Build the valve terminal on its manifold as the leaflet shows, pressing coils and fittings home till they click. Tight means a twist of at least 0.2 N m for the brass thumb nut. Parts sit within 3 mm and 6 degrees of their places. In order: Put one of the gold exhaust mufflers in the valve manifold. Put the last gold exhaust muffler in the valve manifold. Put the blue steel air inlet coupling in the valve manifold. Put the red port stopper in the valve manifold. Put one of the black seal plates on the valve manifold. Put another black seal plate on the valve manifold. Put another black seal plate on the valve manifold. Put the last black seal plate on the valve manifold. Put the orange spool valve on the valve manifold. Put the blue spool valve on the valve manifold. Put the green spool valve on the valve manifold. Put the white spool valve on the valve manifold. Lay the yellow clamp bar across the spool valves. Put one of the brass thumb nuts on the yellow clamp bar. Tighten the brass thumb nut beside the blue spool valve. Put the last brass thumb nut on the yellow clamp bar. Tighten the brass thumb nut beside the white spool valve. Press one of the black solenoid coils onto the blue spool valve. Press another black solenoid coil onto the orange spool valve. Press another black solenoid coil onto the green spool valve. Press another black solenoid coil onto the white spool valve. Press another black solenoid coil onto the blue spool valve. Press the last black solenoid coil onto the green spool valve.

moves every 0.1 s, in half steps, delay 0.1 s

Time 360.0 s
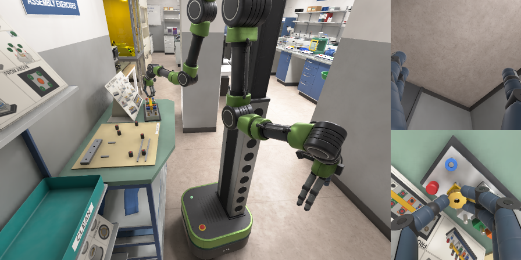C531 R411640615499600500587501452014t500483644i512515646m488515646e492584549 L603622353506600496581498559126t500575645i512426647m488426647e547587419

R503496500500454500500t500498500i500501500m500501500
R503498497500416500500t500498500i500503500m500503500
R501498499500388500500t500498500i500503500
R501500499500374500500
R500498500499370501500t500500499
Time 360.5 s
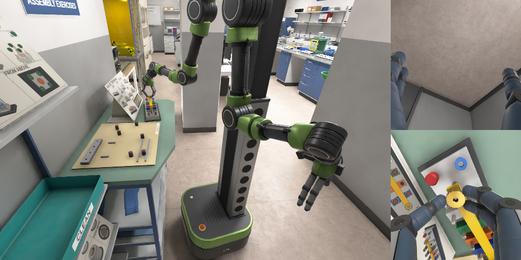C531 R411640614501600500600499506022t500479645i512518646m488518646e489582554 L603622353506600496581498559126t500575645i512426647m488426647e547587419

R500498500499368501500m500501500
R500496500499368501500
R501498499499370501500i500502500m500502500
R501498499497370500500t500500501m500502500
R503498497499376499500
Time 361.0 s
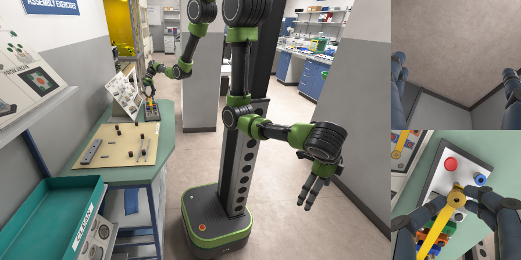C531 R411640614500600501553500585023t500479644i512520646m488519646e479576566 L603622353506600496581498559126t500575645i512426647m488426647e547587419

R503496497499412499500t500499501i500501500
R503496497499452499500i500501500m500501500
hold
hold
hold
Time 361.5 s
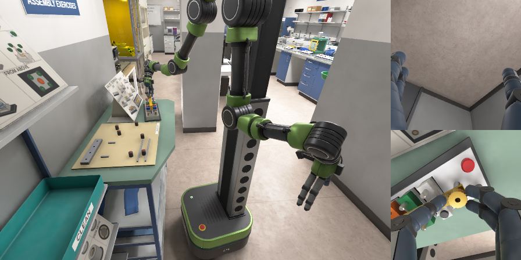C531 R411639614500600500516500599025t500478645i512521646m488521646e474571570 L603622353506600496581498559126t500575645i512426647m488426647e547587419

hold
R501500501500504500500t500505500i500495500m500495500
R501500501500506500500
R501498501500508500500m500495500
R501498499500516500500t500499500i500495500m500499500
R501498499501548501500t500507497i500495498m500495498
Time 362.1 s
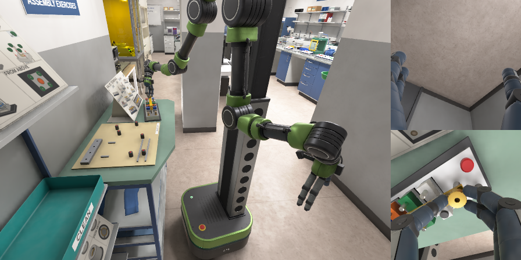C531 R411640614500600500519500598019t500481646i512517647m488518647e474572570 L603622353506600496581498559126t500575645i512426647m488426647e547587419

R500500500501584501500t500514494i500491496m500490496
R503500500500612503500t500520491i500487494m500485494
R501498501499624501500t500518492
R503496500500628503500t500517493
R503496500500628503500
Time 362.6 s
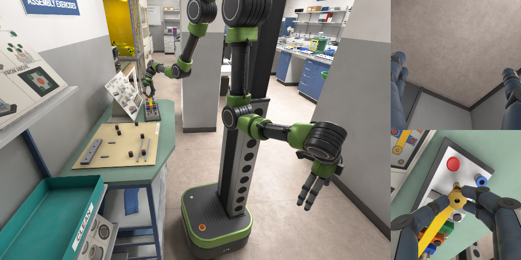C531 R411640614501600500576499566014t500484644i512515646m488515646e484579562 L603622353506600496581498559126t500575645i512426647m488426647e547587419

R503496500500628503500
R503496500500628503500
R503496500501628501500
R504496501503622503500
R503496500503588503500
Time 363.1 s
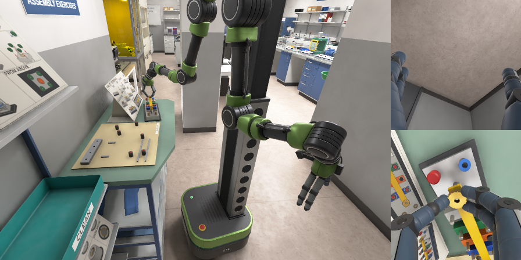C531 R410640614501600499598499479014t500483644i512515645m488515646e491584551 L603622353506600496581498559126t500575645i512426647m488426647e547587419

hold
hold
hold
R503496500
hold
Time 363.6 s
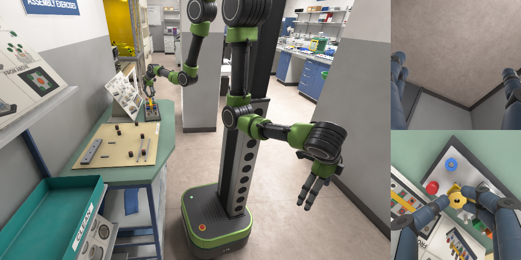C531 R410640615499600500587501451014t500483644i512515645m488515646e492584549 L603622353506600496581498559126t500575645i512426647m488426647e547587419

Rt500509497i500494498m500494498
R503496500500496500500t500499500i500499500m500499500
R503496500500472500500t500499500i500501500m500501500
R504498499500434500500t500498500i500503500m500503500
R501498499500400500500
R501498499500380500500
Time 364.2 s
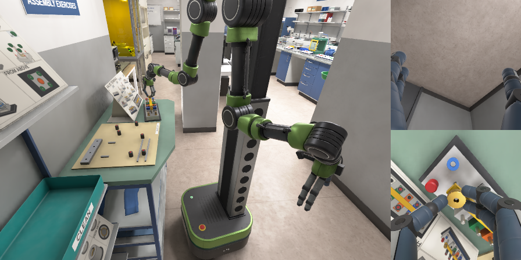C531 R411640614500600500596500471020t500480645i512517646m488517646e491583552 L603622353506600496581498559126t500575645i512426647m488426647e547587419

R501498499500372500500
R501498499499368501500t500501499
R500498500499368501500
R501498499499368501500
R503498500499370501500
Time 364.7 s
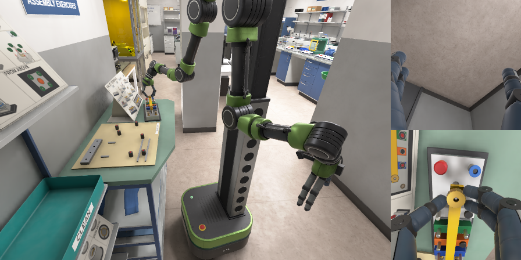C531 R411640614500600501580499560021t500480644i512518646m488518646e483578563 L603622353506600496581498559126t500575645i512426647m488426647e547587419

R503496500497370500500
R501496499497392500500
R501496499499432499500
R501498499499470499500
hold
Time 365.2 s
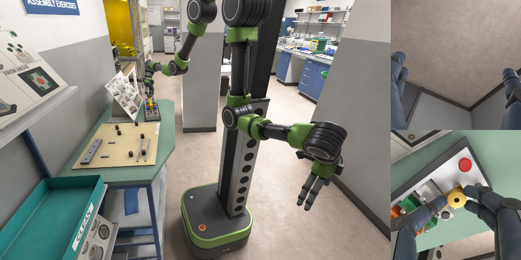C531 R411640614500600500518500598021t500480644i512519646m488518646e474572570 L603622353506600496581498559126t500575645i512426647m488426647e547587419

hold
hold
R501498499500504500500t500501502i500497501m500497501
R501498499500506500500t500502502
R501498499500508500500t500503501i500496500m500496500
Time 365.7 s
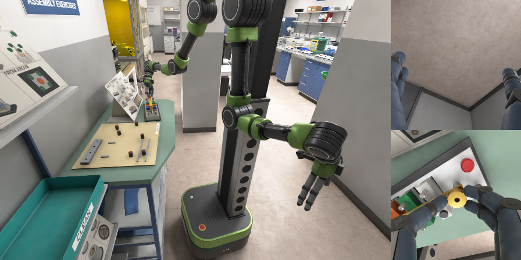C531 R411640614500600500517500599021t500480645i512518647m488518647e474571571 L603622353506600496581498559126t500575645i512426647m488426647e547587419

R501498499500516500500i500501500m500500499
R501500499500548500500t500507497i500494498m500494498
R503500500501584501500t500514494i500489496m500488496
R501498501501612501500t500519491i500484494m500483494
R501498501500624503500
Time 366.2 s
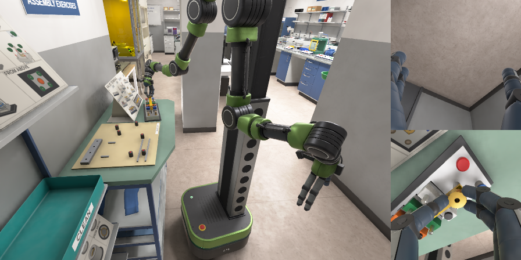C531 R411640614500600500547500588015t500483645i512515646m488516646e479576566 L603622353506600496581498559126t500575645i512426647m488426647e547587419

R501498501500628503500
R503496500500628503500
R503496500500628503500t500517493
R503496500500630503500
R503496500500630503500
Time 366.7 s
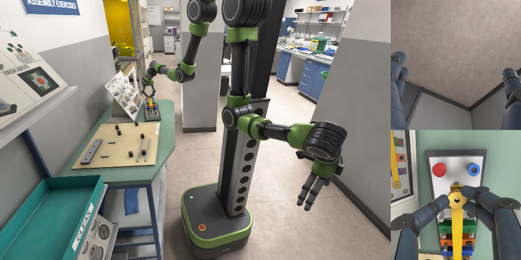C531 R410640614501600500599499516014t500483645i512515646m488515646e489582555 L603622353506600496581498559126t500575645i512426647m488426647e547587419

R503496500503622503500
R503496500503586503500
R503496500503546503500
R503496500501518501500
hold
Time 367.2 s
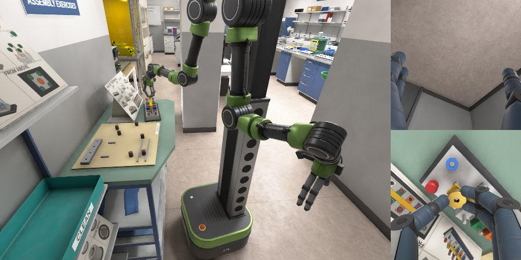C531 R411640614499600500588501452014t500483645i512514646m488514646e492584549 L603622353506600496581498559126t500575645i512426647m488426647e547587419

hold
hold
R503496500500498500500t500509497i500493498m500493498
R503496500500488500500t500499500i500499500m500499500
R503496500500452500500t500499500i500501500m500501500
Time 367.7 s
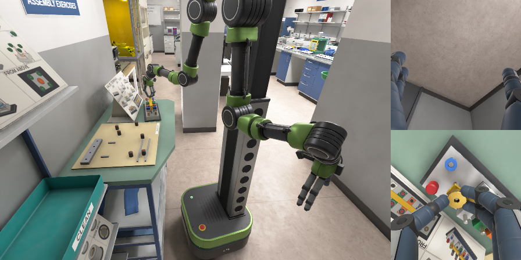C531 R411640614499600500588500453016t500482645i512515646m488515647e492584550 L603622353506600496581498559126t500575645i512426647m488426647e547587419

R504498499500414500500t500498500i500503500m500503500
R501498499500386500500t500498500i500504500m500504500
R501500499500374500500
R500498500500370503500t500500499
R500498500500370503500
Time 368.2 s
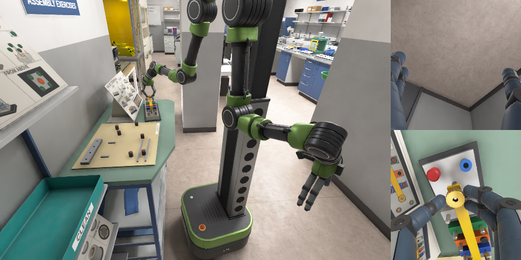C531 R411640614501600501597499526023t500478645i512519647m488519647e488582557 L603622353506600496581498559126t500575645i512426647m488426647e547587419

R500498500499370501500i500501500m500502500
R501498499497370500500t500500501i500502500
R501498499499370499500
R501496499499376499500t500499501m500501500
R501496499499412499500
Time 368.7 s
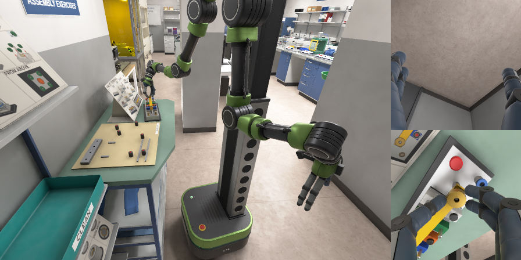C531 R411640614500600501536499593025t500478646i512521647m488521647e477574568 L603622353506600496581498559126t500575645i512426647m488426647e547587419

R503496497497452500500
hold
hold
hold
hold
